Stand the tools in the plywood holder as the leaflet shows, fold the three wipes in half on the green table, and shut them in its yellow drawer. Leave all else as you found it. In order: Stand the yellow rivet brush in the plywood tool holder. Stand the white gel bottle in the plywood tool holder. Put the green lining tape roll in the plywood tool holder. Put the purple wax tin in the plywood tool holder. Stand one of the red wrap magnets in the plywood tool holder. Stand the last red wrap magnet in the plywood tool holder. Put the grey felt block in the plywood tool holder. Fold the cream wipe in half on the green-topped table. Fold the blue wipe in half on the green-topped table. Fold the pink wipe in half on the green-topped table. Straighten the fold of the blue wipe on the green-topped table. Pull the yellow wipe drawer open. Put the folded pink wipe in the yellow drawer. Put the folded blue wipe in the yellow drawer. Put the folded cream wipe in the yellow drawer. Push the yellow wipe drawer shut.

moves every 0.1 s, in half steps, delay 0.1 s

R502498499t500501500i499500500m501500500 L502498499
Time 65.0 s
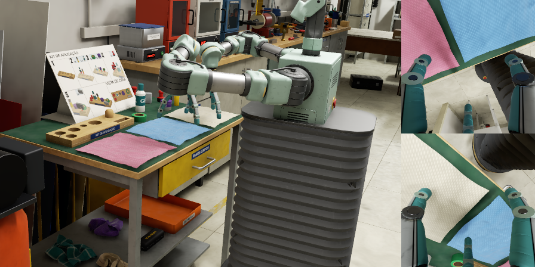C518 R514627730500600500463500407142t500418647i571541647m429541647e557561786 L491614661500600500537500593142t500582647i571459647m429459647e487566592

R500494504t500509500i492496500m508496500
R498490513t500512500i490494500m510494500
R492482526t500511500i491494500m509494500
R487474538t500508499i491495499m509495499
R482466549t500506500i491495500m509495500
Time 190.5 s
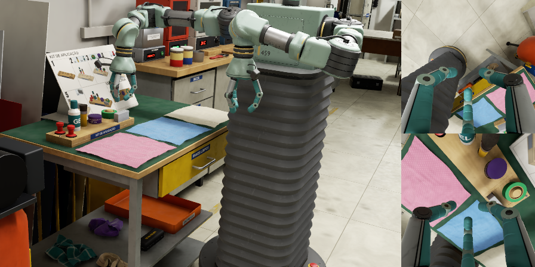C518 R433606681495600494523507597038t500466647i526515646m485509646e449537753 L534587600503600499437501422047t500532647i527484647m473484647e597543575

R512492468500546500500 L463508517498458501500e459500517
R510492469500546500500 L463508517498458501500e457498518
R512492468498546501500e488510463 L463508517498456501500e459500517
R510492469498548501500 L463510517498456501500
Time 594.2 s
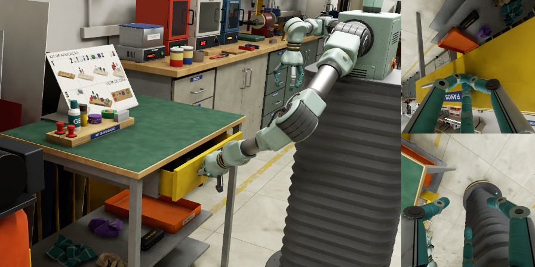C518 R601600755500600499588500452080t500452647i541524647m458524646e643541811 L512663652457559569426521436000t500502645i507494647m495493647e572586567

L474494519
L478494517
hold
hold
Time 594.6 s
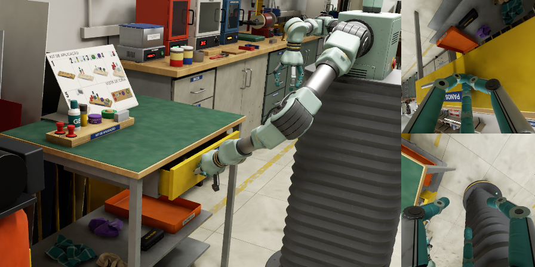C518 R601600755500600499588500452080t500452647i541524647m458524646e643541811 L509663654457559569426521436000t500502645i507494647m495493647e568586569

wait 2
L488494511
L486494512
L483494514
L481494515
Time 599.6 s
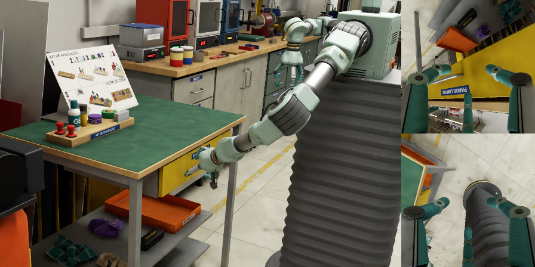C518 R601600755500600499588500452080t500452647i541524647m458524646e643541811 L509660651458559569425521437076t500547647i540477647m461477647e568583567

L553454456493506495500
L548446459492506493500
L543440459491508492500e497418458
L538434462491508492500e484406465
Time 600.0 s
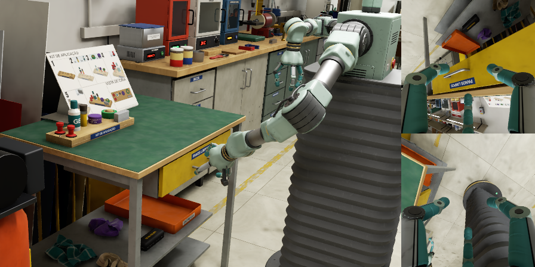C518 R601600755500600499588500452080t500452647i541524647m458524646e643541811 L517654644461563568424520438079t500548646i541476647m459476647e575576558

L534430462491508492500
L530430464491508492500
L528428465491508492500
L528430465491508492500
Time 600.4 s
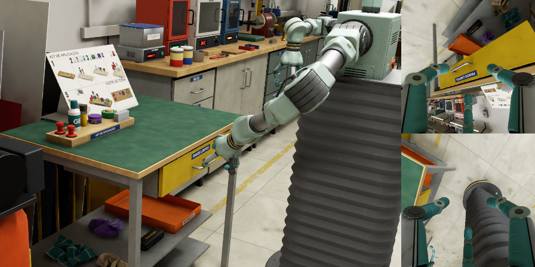C518 R601600755500600499588500452080t500452647i541524647m458524646e643541811 L523644637467568566423521440079t500548646i541476647m459476647e573560552

L528434468492506493500
L526442473493506492500
L523450480494506494500
L519462485
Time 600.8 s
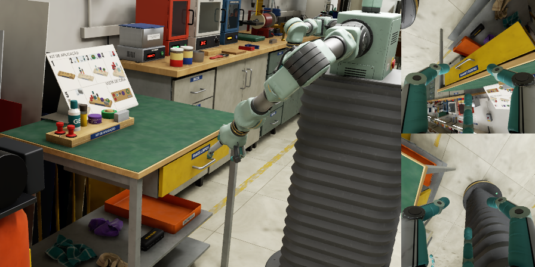C518 R601600755500600499588500452080t500452647i541524647m458524646e643541811 L527632631473573563421521442079t500548646i541476647m459476647e570539550

L515470489496504498500
hold
L506490499
hold
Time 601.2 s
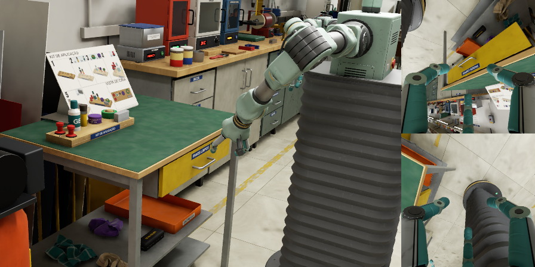C518 R601600755500600499588500452080t500452647i541524647m458524646e643541811 L529628629476575562421521443079t500548646i541476647m459476647e570534550

L503496501
hold
hold
hold
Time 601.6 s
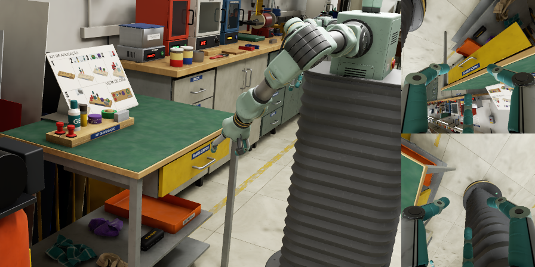C518 R601600755500600499588500452080t500452647i541524647m458524646e643541811 L529628629476575562420521443079t500548646i541476647m459476647e570533550

hold
hold
L504498500
hold
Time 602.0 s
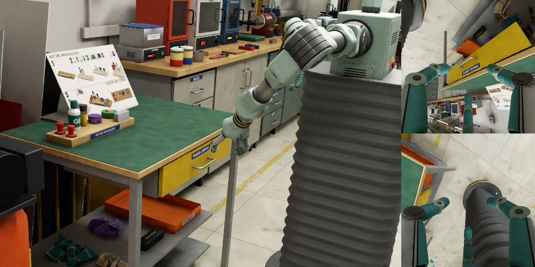C518 R601600755500600499588500452080t500452647i541524647m458524646e643541811 L529628629476575562420521443079t500548646i541476647m459476647e570533550

hold
hold
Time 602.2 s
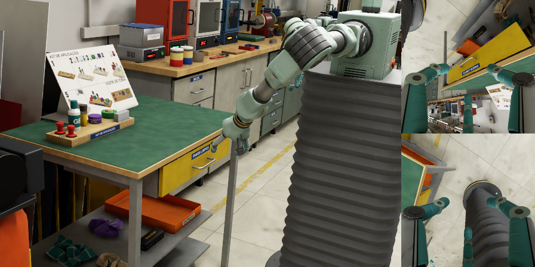C518 R601600755500600499588500452080t500452647i541524647m458524646e643541811 L529628629476575562420521443079t500548646i541476647m459476647e570533550

hold
L503496501
done
